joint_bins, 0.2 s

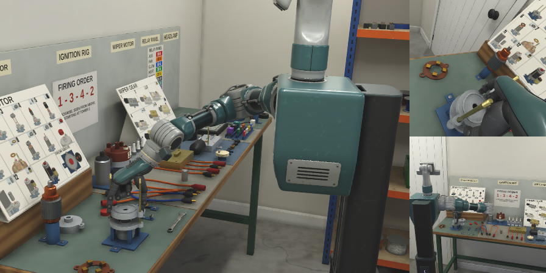R joints 60 63 -80 121 45 -50 49, 485 -135 94, -1 9 -100, 93 36 3, 45, tips 15 10 125, 15 94 126, 6 45 63, -10 43 56, -22 42 51. Torso joints 780. Base. Camera 127 1027 656, 13 -95 -28, -99 -14 4

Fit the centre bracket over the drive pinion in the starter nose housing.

123 126 127 125 122 132 130 79 128 128 128 128 128 128 128 128 128 128 128 128 128 128 128 128 128 128 128
